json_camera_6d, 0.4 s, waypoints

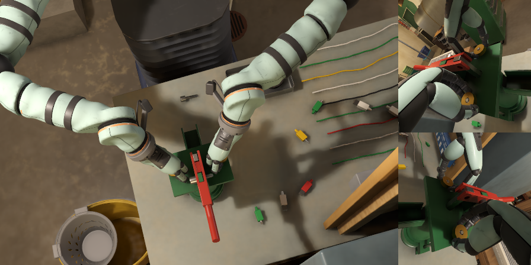R -58 83 1127, 9 31 95, 82 52 -24, 21, tips 11 22 104, 20 56 105, 6 57 105. L 48 53 1127, 11 30 95, 46 -86 22, 21, tips 14 -22 104, 20 -55 105, 5 -56 105. Base. Camera 1303, -9 -31 -94
{"right": {"position": [-0.058, 0.083, 1.127], "rotation": [0.572, -0.794, 0.206, 0.816, 0.525, -0.243], "gripper": 0.021, "thumb": [0.011, 0.022, 0.104], "index": [0.020, 0.056, 0.105], "middle": [0.006, 0.057, 0.105]}, "left": {"position": [0.048, 0.053, 1.127], "rotation": [-0.880, -0.416, 0.231, 0.463, -0.858, 0.221], "gripper": 0.021, "thumb": [0.014, -0.022, 0.104], "index": [0.020, -0.055, 0.105], "middle": [0.005, -0.056, 0.105]}, "base": [0.000, 0.000, 0.000]}

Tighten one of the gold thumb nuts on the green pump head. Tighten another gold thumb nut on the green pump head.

{"right": {"position": [-0.058, 0.083, 1.127], "rotation": [0.994, -0.091, -0.066, 0.066, 0.949, -0.309], "gripper": 0.007, "thumb": [0.013, 0.027, 0.103], "index": [0.019, 0.053, 0.104], "middle": [0.006, 0.054, 0.105]}, "left": {"position": [0.050, 0.055, 1.127], "rotation": [-0.190, -0.926, 0.327, 0.977, -0.211, -0.031], "gripper": 0.007, "thumb": [0.012, -0.024, 0.104], "index": [0.020, -0.055, 0.105], "middle": [0.005, -0.055, 0.105]}, "base": [0.000, 0.000, 0.000]}
